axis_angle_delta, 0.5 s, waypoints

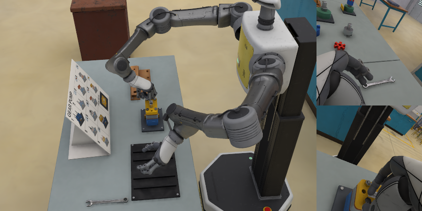R 570 -34 115, -3 -4 -100, -96 29 2, 7, tips 17 34 122, 18 68 124, 7 47 80, -11 44 71. L 596 382 158, 76 -27 -59, -18 -96 21, 68, tips 12 -9 134, 26 -93 135, 7 -93 135, -11 -44 71. Base. Camera 555 1336 1279, -2 -75 -66, -100 6 -3

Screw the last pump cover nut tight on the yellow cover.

right position: 0.0 0.3 0.0; rotation: 0.00 0.00 1.00 68.1; gripper: 0.7; thumb: 0.0 0.0 0.0; index: 0.0 -0.1 0.0; middle: 0.0 0.0 0.0; ring: 0.0 0.0 -0.1
left position: 0.0 0.1 -0.1; rotation: -0.99 -0.08 -0.11 0.1; gripper: 6.8; thumb: 0.0 0.0 0.0; index: 0.0 0.0 0.0; middle: 0.0 -0.1 0.0; ring: 0.0 0.0 -0.1
base: 0.0 0.0 0.0
